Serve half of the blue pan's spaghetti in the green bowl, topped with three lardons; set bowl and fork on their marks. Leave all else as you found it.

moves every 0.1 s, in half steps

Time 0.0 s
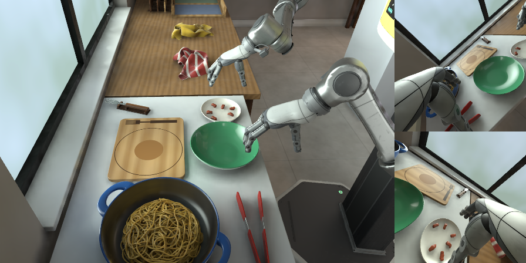C541 R532644483500600500401500511104t509490633i525612635m507613635r489613631e599588558 L551628384500600500599500489104t509510633i525388635m506387635r489387631e638631352

R502498500 L502498500
B501500504
B504498515
B508497530
B512496544
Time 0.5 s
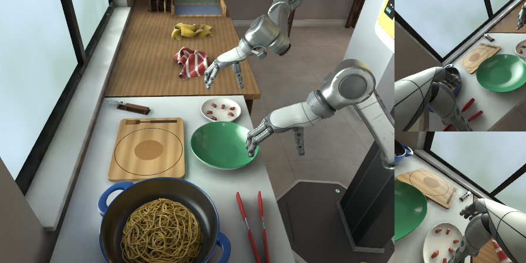C541 R527644476500600500400500505104t509490633i525612635m507613635r489613631e592588556 L552628379500600500600500495104t509510633i525388635m506387635r489387631e639631352

B516495556
B519494566
B520493572
B521493576
B521493575
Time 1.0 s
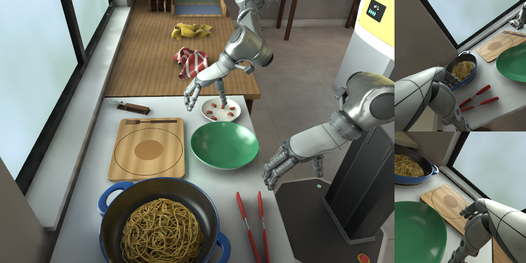C541 R510644445500600500402500481104t509490633i525612635m507613635r489613631e556588540 L559628357500600500598500519104t509510633i525388635m506387635r489387631e650631352

B520494572
B518495564
B515495555
B512496542
L504498501 B508497529
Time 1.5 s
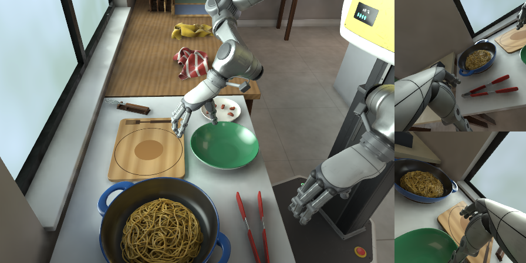C541 R503644417500600500408500462104t509490633i525612635m507613635r489613631e527588518 L568628341500600500592500538104t509510633i525388635m506387635r489387631e659631355

B504499513
hold
hold
hold
hold
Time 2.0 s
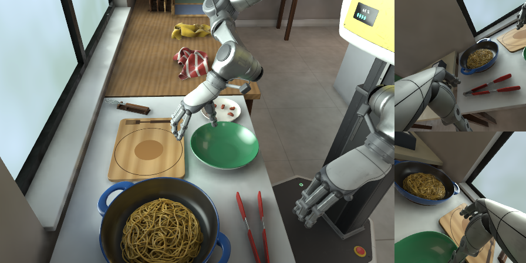C541 R503644416500600500408500460104t509490633i525612635m507613635r489613631e524588515 L569628340500600500592500540104t509510633i525388635m506387635r489387631e660631355

hold
Lt500501500i500499500
Lt499507498i500491496m500495498r500498499
Lt498517492i500482490m500490493r500491495
Lt497525485i500475483m500475483r500482488
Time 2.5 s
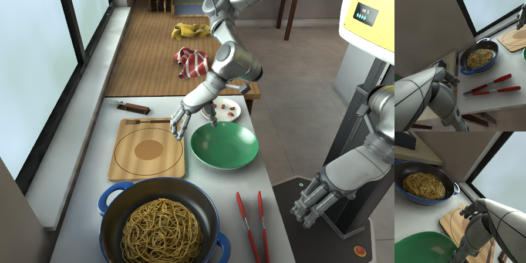C541 R503644416500600500408500460104t509490633i525612635m507613635r489613631e524588515 L569628340500600500592500540104t507521629i525378631m507381631r489382628e660631355

Lt498522486i500476480m500475481r500475482
Lt499513490m500484486r500482485
Lt500506494i500492490m500492491
Li500497496m500497496r500494494
Lr500496496
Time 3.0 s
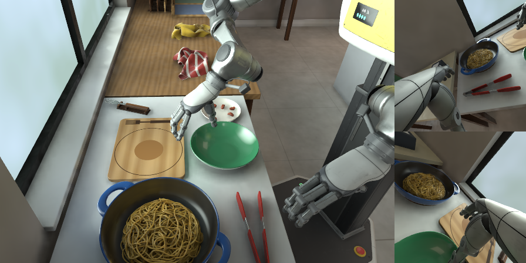C541 R503644416500600500408500460104t509490633i525612635m507613635r489613631e524588515 L569628340500600500592500540104t506539615i525358612m507358612r488358610e660631355

L495500502500504500500t500499501i500504504m500503504r500501501
L479504505500512500500t500498502i500501501m500500501
L456510509500524500500t499493506i500504503m500502501
L430516514500538500500t500500499i500502502m500502502
L412520517500548500500t499499501i500502502m500502502
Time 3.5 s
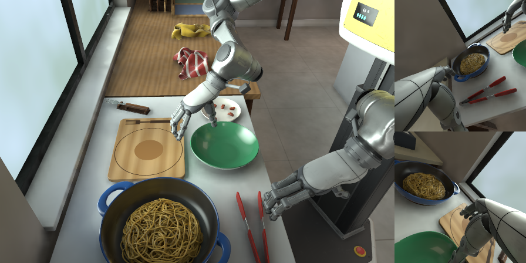C541 R503644416500600500408500460104t509490633i525612635m507613635r489613631e524588515 L557631342501600500598499520104t506536617i525362615m507360615r489361612e654630350

L400522519501554503500t499494503i500505503m500504503
L398522521501556503500t500500499i500500501m500501500
L395522522501556503500i500499500
L395522522501558503500m500499500
L395522522501558503500m500499500
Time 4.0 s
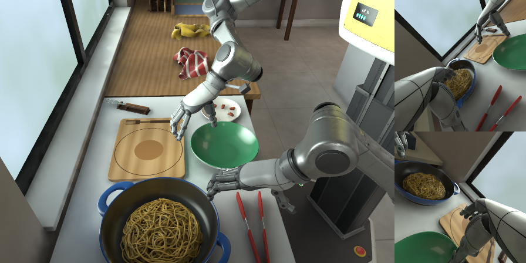C541 R503644416500600500408500460104t509490633i525612635m507613635r489613631e524588515 L530638347501600499595498469104t506536617i525362616m507362616r489361612e634624335

L393522521501558503500e398458465
L393522521501556503500e392454475
L395524522503554503500e390450485
L400530521503554503500e388444495
L411542519501548503500
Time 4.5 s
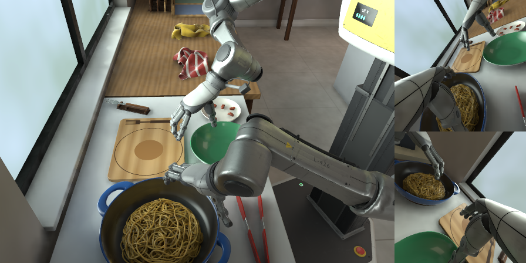C541 R503644416500600500408500460104t509490633i525612635m507613635r489613631e524588515 L503645353501600500569499427104t506536617i525362616m507361616r489361612e606611329

L428554515500538504500
L446556511500526504500
L467544509499516502500
L483526506499510502500
L493510502
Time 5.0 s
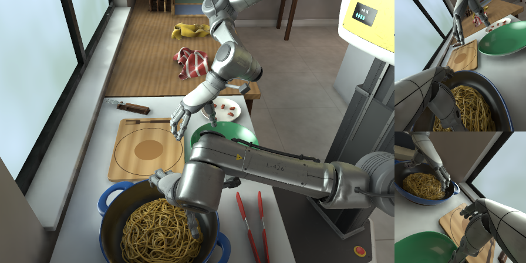C541 R503644416500600500408500460104t509490633i525612635m507613635r489613631e524587515 L492657355501600500554500416104t506536617i525362616m507361616r489361612e590603333

hold
hold
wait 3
L504496501
hold
L504496500
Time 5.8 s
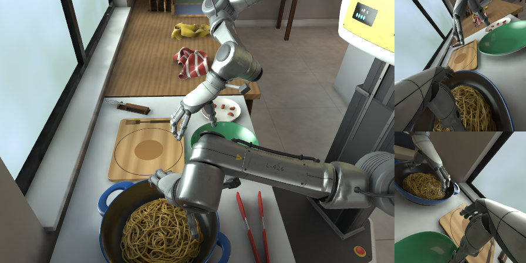C541 R503644416500600500408500460104t509490633i525612635m507613635r489613631e524587515 L492656355500600500554500416104t506536617i525362616m507361616r489361612e590603333

hold
hold
L503516499
L503536499
L503552499
L502556501
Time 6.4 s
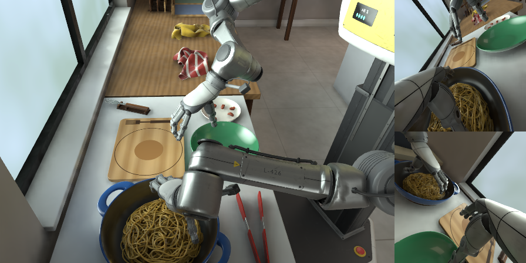C541 R503644416500600500408500460104t509490633i525612635m507613635r489613631e524587515 L492663355500600500554500416104t506536617i525362616m507361616r489361612e590604335

L503550499
L503540499
L503530499
L502526501
L503516499
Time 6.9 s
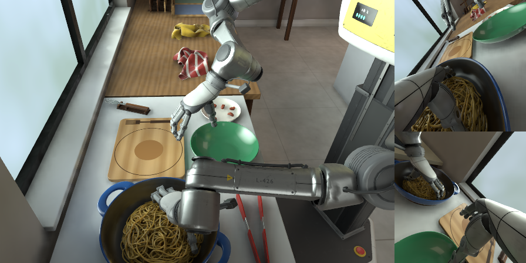C541 R503644416500600500408500460104t509490633i525612635m507613635r489613631e524587515 L492674355500600500554500416104t506536617i525362616m507360616r489360612e588604339

Lt500502499
hold
Lm500502501
Lm500502502r500501501
Lt500497502i500503503m500503503r500503503
L503498499t501495503i500506505m500505505r500505505
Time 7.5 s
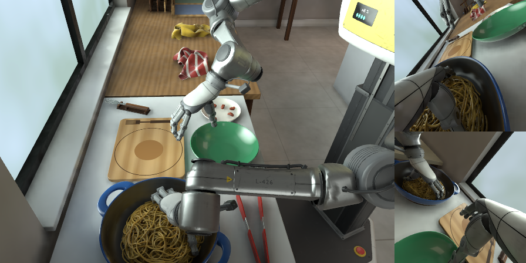C541 R503644416500600500408500460104t509490633i525612635m507613635r489613631e524587515 L492674355499600500554501416104t506538616i525362617m507360616r489361612e588604339

L503496499i500506505m500506505r500505505
L503494499t500495504i500506505m500506505r500506505
L504496500t500496506i500505504m500506505r500507505
L504494500t500496506i500505504m500506505r500507505
L504494500t500494504i500506504m500506504r500506504
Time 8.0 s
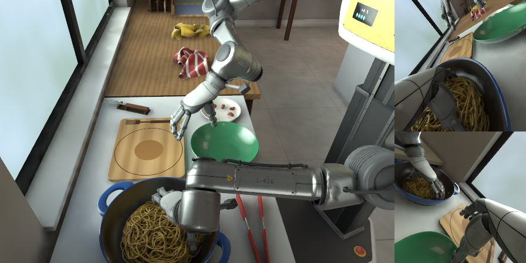C541 R503644416500600500408500460104t509490633i525612635m507613635r489613631e524587515 L492673355499600500554501416104t506531623i525371624m507367622r489368619e588604338

L503494499t501494503i500505504m500506505r500506504
L503494499i500505503m500506504r500505504
L503494497i500505503m500506504r500505504
L505494498i500506503m500506504r500505504
L505494498t500499500i500504503m500506504r500506504
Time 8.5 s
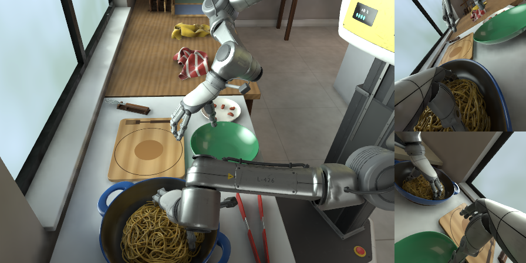C541 R503644416500600500408500460104t509490633i525612635m507613635r489613631e524587515 L492672355499600500554501416104t507525627i525379629m507374627r489374624e589604338

L504494500t500498500i500504503m500506504r500507504
L503494499t501497500i500504502m500506503r500507504
L503494499t501496501i500505503m500506503r500507503
L503494499t501496502i500505503m500506503r500506503
L503494499t501495503m500505503r500506503
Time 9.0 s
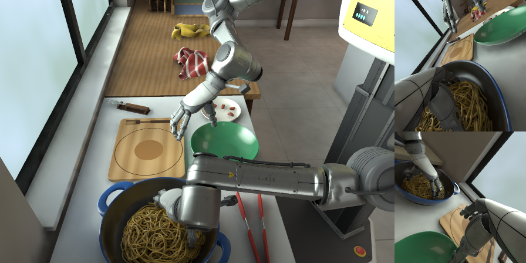C541 R503644416500600500408500460104t509490633i525612635m507613635r489613631e524587515 L492670355500600500554500416104t508520627i525385634m507382632r489383629e589604337

Lt501495503i500506502m500505503r500505502
Lt501493503i500506501m500505502r500506501
Lt501494503m500506501r500506501
Lt501494503i500505500m500505501
Li500505500m500505500r500506500
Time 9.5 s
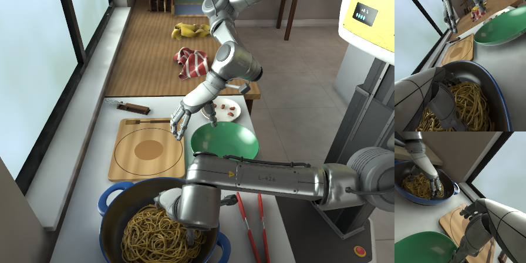C541 R503644416500600500408500460104t509490633i525612635m507613635r489613631e524587515 L492670354500600500554500416104t508513632i525393635m507389635r489390631e589604337

Lt501494502i500505500m500505500
Ri499500500m500493500r500499500 Li500505500m500505500r500505500
Ri496500500m499472494r499479500 Lt501495501i500505500m500505500r500506500
Ri493500500m499446474r499445485 Lt501494501i500505500m500505500r500506500
Ri493500499m500444451r500436458 Lt501493501i500505500m500505500r500506500
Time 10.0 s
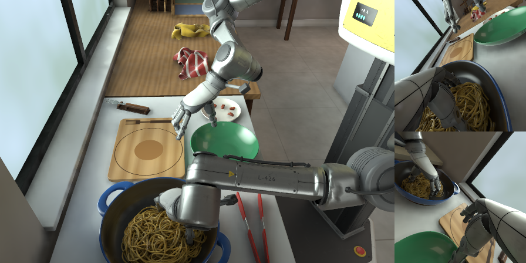C541 R503644416500600500408500460091t509490633i521612635m506582628r488588631e524587515 L492670354500600500554500416093t509508633i525401635m507396635r489397631e589604337

Rm501465457r501454444 Lt501493501i500505500m500505500r500506500
Rm501488472r502483456 Lt501494500i500505500m500505500r500506501
Lt501495500i500505500m500505500r500506501
Rm500499494r501501493 Lt501495500i500505500m500505500r500506500
Rm500500497 Lt501494500i500505500m500505500
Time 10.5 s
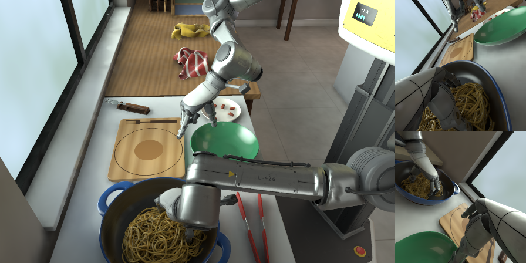C541 R503644416500600500408500460071t509490633i517608636m506547582r489543572e524587515 L492670354500600500554500416079t510501633i524408635m507403635r489404631e589604337

Rr500500499 Lt501494500i500505500m500505500r500505500
Lt501494500i500505500m500505500r500505500
Lt501493500i500505500m500505500r500505500
Lt501493501i500505500m500505500r500505500
Lt501493501i500505500m500505500r500505500
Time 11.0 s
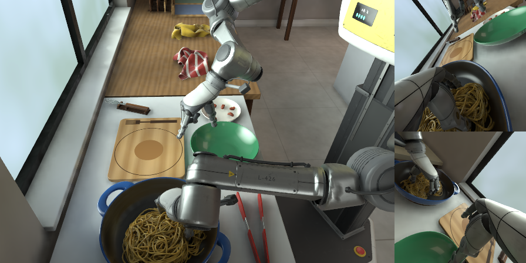C541 R503644416500600500408500460071t509490633i517608636m506547580r489543571e524587515 L492670354500600500554500416066t511495633i524415635m506410635r489409631e589604337

Lt501493501i500505500m500505500r500505500
Lt501495500i500505500m500505500r500505500
Li500505500m500505500r500505500
Lt501496500i500505500m500505500r500505500
Lt501494500i500506500m500505500r500505500
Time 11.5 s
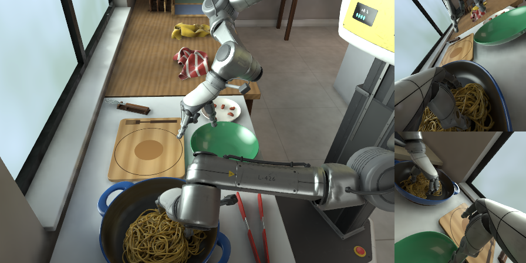C541 R503644416500600500408500460071t509490633i517608636m506547580r489543571e524587515 L492670354500600500554500416058t512493634i525421636m506415636r489414631e589604337

Li500506500m500505500r499505500
Lt500499500i500506500m500506500r499505500
R503498503t501504501i500501500 Lt500499500i500507499m500506499r500505500
R507500520500498500500t501507501i499497500 Li500507499m500506499r500505500
R512502541500496500500t502510501i500494500 Li500507499m500506499r500505500
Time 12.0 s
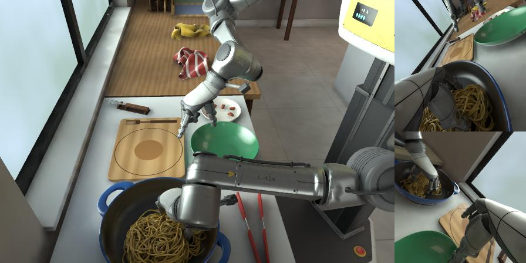C541 R503644417500600500408500460067t509494634i517607636m506547580r489543571e524587517 L492670354500600500554500416054t511495634i525428636m507421636r489418632e589604337

R518504569500494500500t502510500i500491500 Lr500506500
R523506590500494500500t502510500i500490500 L504498501t501497500i500505500m500505500r500506500
R526508604500492500500t502509500i500490500e537458600 Li500505500m500505500r500506500
R527508609500492500500t502510500i500490500e542448602 Li500506500m500506500r500507499
R528508611500492500500t502510500i500491500e549442600 Li500507499m500506499r500507499
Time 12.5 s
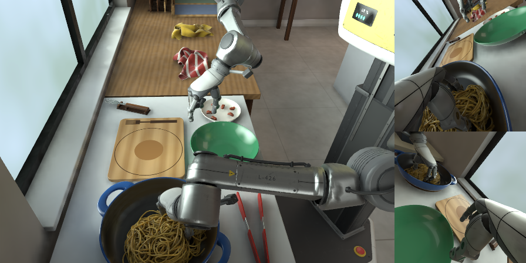C541 R508646440500600500411500454044t512509634i516592636m506547580r489543571e533579539 L492670355500600500554500416051t511496634i525433636m507425636r489424632e589604337

R528508610500492500500t502510500i500490500e554438594 Li499507499m500507499r500507499
R528508610501492498500t502509500i500490500e555430586 Li499507499m500507499r500506500
R527508609501492498500t502508500i500489499e556426577 Li499507499m500507499r500506500
R526508611500492500500t501507500i500493499e558420572 Li500507499m500507499r500507499
R528510611500492500500t501507500i499494500e557418563 Li500507499m500507499r500508499
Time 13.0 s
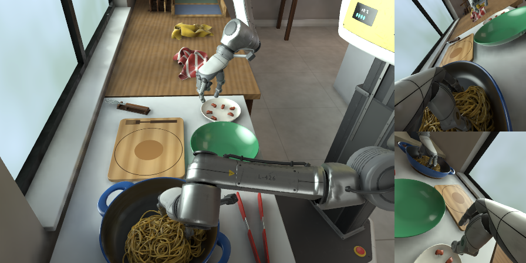C541 R515648469500600500415500448023t514522634i517577635m507547580r489543571e548561562 L492670355500600500554500416046t511496634i525439636m507430636r489430632e589604337

R528508610500492500500t500498500i500498500e553418551 Li499507499m500507499
R527514603500492500500t500507498i501489498m500500498r500500498 Li499508499m500503499r500507499
R519538578500494500500t500501500i500498500m500500501r499500500 Lt501488500i498506498m499505498r500504499
R513558550501496498500t501504500m500500501r500500501 Lt502475499i497512495m499508497r500505498
R506556524i499500500m500500501r500500501 Lt503463496i495518491m499512495r500507497
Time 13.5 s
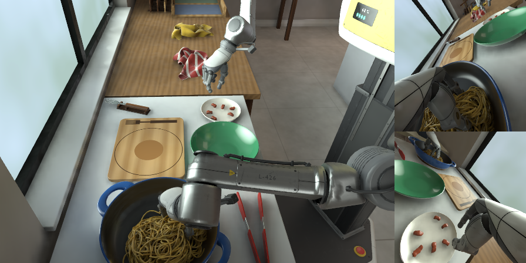C541 R521656492500600500418500443016t515527634i517572635m507547580r489543571e560550571 L492670355500600500554500416041t511496634i525444636m506433636r488434632e589604337

R502538507t501512497i502487496m500500497r500501498 Lt503460494i496518491m500512495
R503520499t500500501i500501500m500501500r500501500 Lt504461493i497519491m500513495r500505498
Rt500499501i500504501m500500501r500500501 Lt501484499i502507498m500503500r500501500
Ri498508502 Lt502474496i498513495m499506498r500502499
Lt502482499i500505498m500503499r500501500
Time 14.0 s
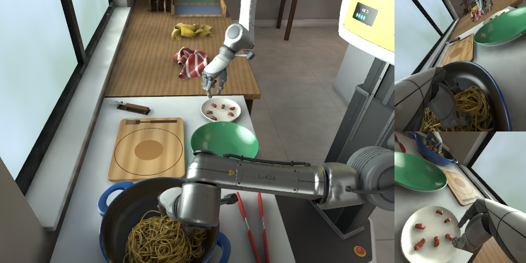C541 R521662493500600500418500443014t515529634i517572635m507547580r489543572e561554571 L492669355500600500554500416029t512487634i524447635m506438635r488436631e589604337

Lt503469495i497512495m500507497r500503499
L503502499t502481499i500506498m500503499r500504500
R503496497 Lt503470495i497513495m499507497r500507500
Lt504460490i496519491m499510495r500511500
Lt502487499i499504498m500502499r501503499
Lt502476497i498510496m500505498r501506497
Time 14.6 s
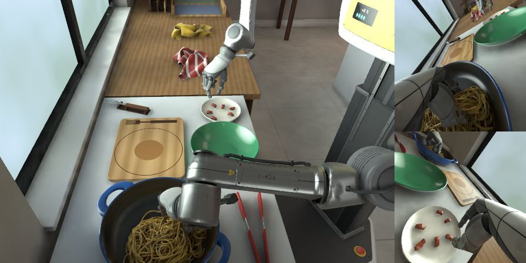C541 R521661493500600500418500443014t515529634i516572635m507547581r489543572e561554571 L492669355500600500554500416027t513484634i525445636m507437635r488438633e589604337

Lt504465493i496516493m500508497r501509496
Lt504461490i495520491m499510495r500507497
Lt502486499i497504499m500502499r500503499
Lt503474496i494508497m499506498r500505498
Lt504463491i494515493m500509496r500506497
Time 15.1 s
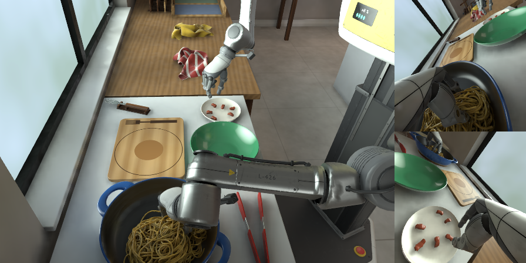C541 R521661493500600500418500443014t515529634i516572635m507547581r489543572e561554571 L492669355500600499554500416025t513483634i526445636m506437636r489438632e589604337

L503500499t505459489i494519491m499511495r500507497
L503486499t502488499i498505498m500502499r500503499
L502470501t503476496i495509496m499505498r500504498
L502456501t504465491i493515493m500508496r500505498
L500448500t505460489i493520491m499510496r500506497
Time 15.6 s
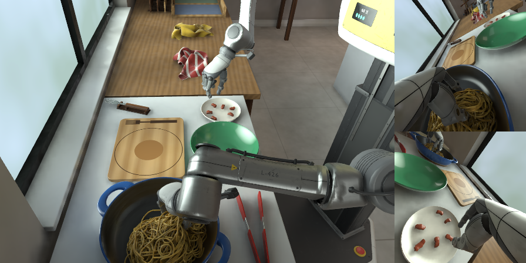C541 R521661492501600500418500443014t515529634i516572635m507547581r489543572e561554571 L492663355500600500554500416020t514479634i529447635m507438635r488439632e590604336

L495440496t504462489i492518492
L489430496t504463489
L482418495t504463489i493519491m500510496
L478410496t504463489
L475406493t504463489m500511496
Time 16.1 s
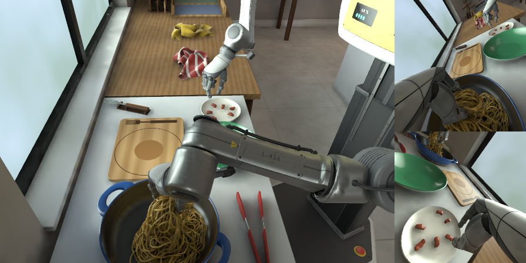C541 R521661493501600500418500443014t515529634i516572635m507547581r489543572e561554571 L488644354500600500554500416018t514476634i526446636m506439635r488440631e586599332

L477404493t504463488
L481404495t504463488
L484400496t504463488
L491394496t504463488
L497388497t504463488
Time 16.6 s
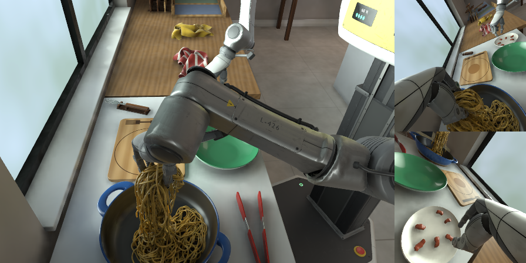C541 R521661493501600500418500443014t515529634i516572635m507547581r489543572e561554571 L483619352500600500554500416017t514476634i526446636m506439636r488440631e579588328

L501384498t504463488
L503382499t504463488
L503382499t504463488
L503384499t504463488
L503392499t504463488
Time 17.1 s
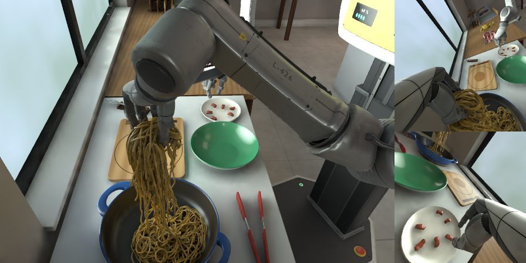C541 R521661493501600500418500443014t515529634i516572635m507547581r489543572e561554571 L483589352500600500554500416017t514476634i526446636m506439636r488440631e574575324

L503402499t504463488
L503426499t504463488
L504458500t504463488
L504520500t504463488r501503499
L503564499t504463488
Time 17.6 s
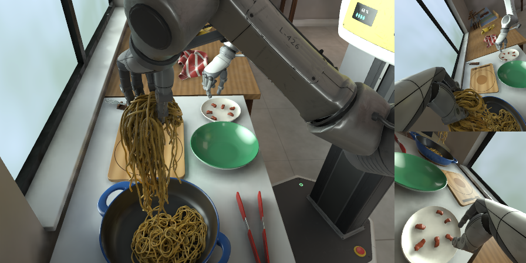C541 R521661493500600500418500443014t515529634i516572635m507547581r489543572e561554571 L483581353500600500554500416017t514476634i526446636m506439636r488440631e571568323

L503520499t504463488
L503452497t504463488
L504476500t504463488
L506542502t504463488
L504516500t504463488r500504499
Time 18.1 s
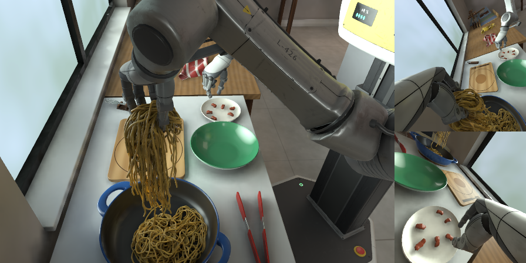C541 R521661493500600500418500443014t515529634i516572635m507547581r489543572e561554571 L483585353500600500554500416017t514476634i526446636m506439636r489440631e572571323

L501444496t504463488
L503432499t504463488m500511495
L506470502t504463488r500504498
L504494500t504463488
Lt504463488
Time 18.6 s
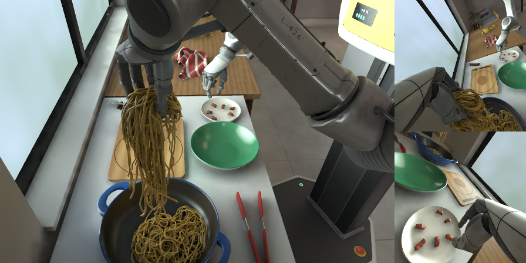C541 R521661493500600500418500443014t515529634i516572635m507547581r489543572e561554571 L483575352500600500554500416017t514476634i526446636m507439636r489441631e570566323

Lt504463488
Lt504463488
Lt504463488
Lt504463488
Lt504463488
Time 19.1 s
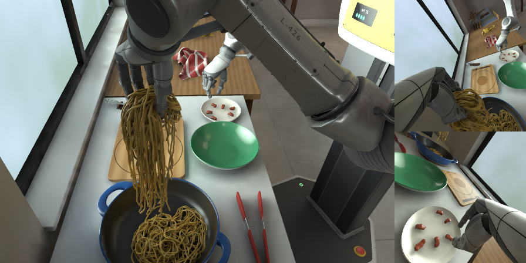C541 R521661493500600500418500443014t515529634i516572635m507547581r489543572e561554571 L483575352500600500554500416017t514476634i526446636m508439636r489441631e570566323

L507498498t504463488
Lt504463488
Lt504463488
L503496499t504463488
Lt504463488
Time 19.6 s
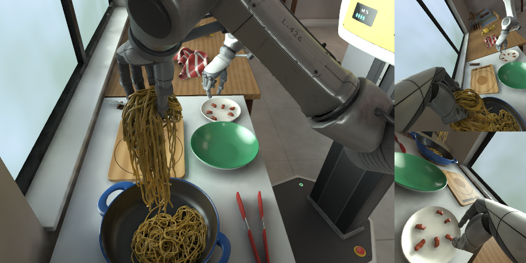C541 R521661493500600500418500443014t515529634i516572635m507547581r489543572e561554571 L483575352500600500554500416017t514476634i526446636m508439636r489441631e570566322

Lt504463488
Lt504463488
L504496500t504463488
L507496505t504463488
L511496511t504463488
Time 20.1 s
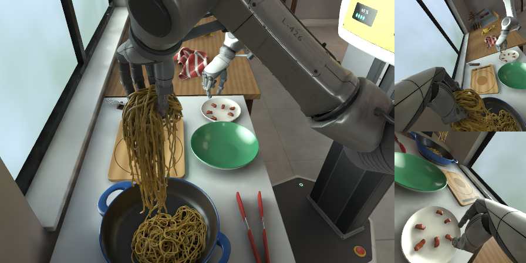C541 R521661493501600500418500443014t515529634i516572635m507547581r489543572e561554571 L483575353500600500554500416017t514476634i526446636m508439636r489441631e570566322

L518498524t504463488
L528498539t504463488
L537498555t504463488e504532517
L544496569t504463488
L551496584t504463488
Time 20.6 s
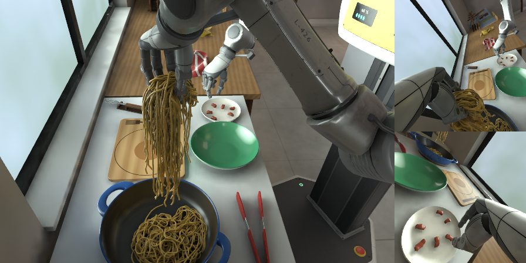C541 R521661493501600500418500443014t515529634i516572635m507547581r489543572e561554571 L491575366500600500554500416017t514476634i526446636m508439636r489441631e572573325

L560496600t504463488
L568500612t504463488
L574500625t504463488e502520518
L578504631t504463488e498518523
L579508629t504463488
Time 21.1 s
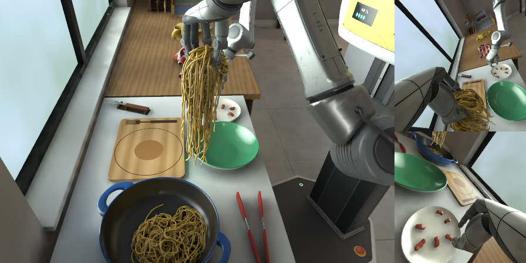C541 R521661493500600500418500443014t515529634i516572635m507547581r489543572e561554571 L509576398499600499554500416017t514476634i526446636m508439636r489441631e572580331

L574512621t504463488
L567514609t504463488e488516542
L558518593t504463488e489502524
L551518580t504463488e487488510
L542518563t504463488e489484502
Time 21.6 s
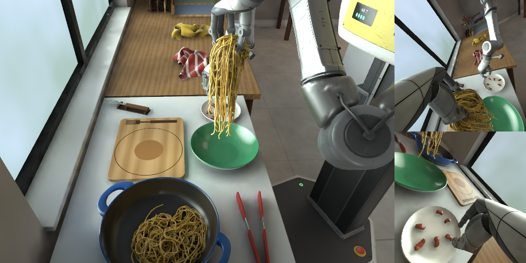C541 R521661493500600500418500443014t515529634i516572635m507547581r489543572e561554571 L524581423500600499554500416017t514476634i526446636m508439636r489441631e569583339

L533514549t504463488e492492505
L522510532t504463488
L514506520t504463488
L509502510t504463488
Lt504463488
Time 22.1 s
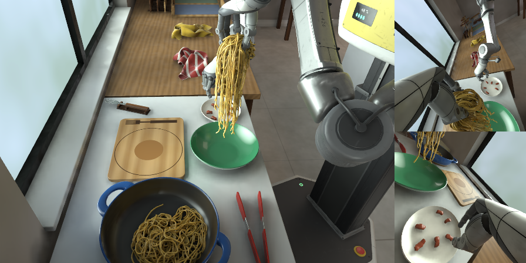C541 R521661493501600500418500443014t515529634i516572635m507547581r489543572e561554571 L528584430500600500554500416017t514476634i526446636m508439636r489441631e568583341

Lt504463488
Lt504463488
Lt504463488
Lt504463488
Lt504463488
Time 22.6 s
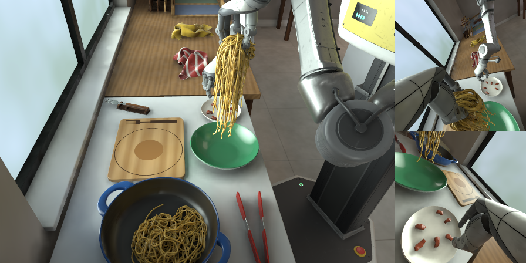C541 R521661493500600500418500443014t515529634i516572635m507547581r489543572e561554571 L528584430500600500554500416017t514476634i526446636m508439636r489441631e568583341

L501498498t504463488
Lt504463488
Lt504463488
Lt504463488
Lt504463488
